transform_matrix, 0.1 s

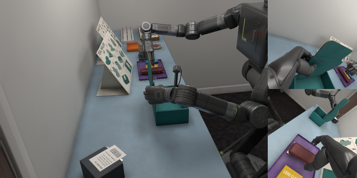R 519 -348 986, 0 1 -100, -1 100 1, 83, tips 15 -2 124, 24 96 125, 7 96 125, -9 40 66, -21 39 59. L 558 177 1080, -1 -93 -37, -100 0 3, 1, tips 17 -36 122, 22 -53 125, 4 -53 123, -12 -53 120, -28 -54 108. Base. Camera 636 1140 1617, 1 -88 -48, -100 4 -8
right matrix: -1.000 -0.008 0.001 0.519 -0.008 1.000 0.006 -0.348 -0.001 0.006 -1.000 0.986; gripper: 0.083; thumb: 0.015 -0.002 0.124; index: 0.024 0.096 0.125; middle: 0.007 0.096 0.125; ring: -0.009 0.040 0.066; little: -0.021 0.039 0.059
left matrix: 0.028 -1.000 -0.006 0.558 -0.367 -0.005 -0.930 0.177 0.930 0.028 -0.367 1.080; gripper: 0.001; thumb: 0.017 -0.036 0.122; index: 0.022 -0.053 0.125; middle: 0.004 -0.053 0.123; ring: -0.012 -0.053 0.120; little: -0.028 -0.054 0.108
base: 0.000 0.000 0.000

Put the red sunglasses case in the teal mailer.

right matrix: -1.000 -0.008 0.002 0.520 -0.008 1.000 0.001 -0.347 -0.002 0.001 -1.000 0.986
left matrix: 0.037 -0.999 -0.009 0.557 -0.370 -0.005 -0.929 0.176 0.928 0.038 -0.370 1.074; gripper: 0.000; thumb: 0.015 -0.064 0.109; index: 0.019 -0.030 0.113; middle: 0.005 -0.038 0.114; ring: -0.012 -0.050 0.118
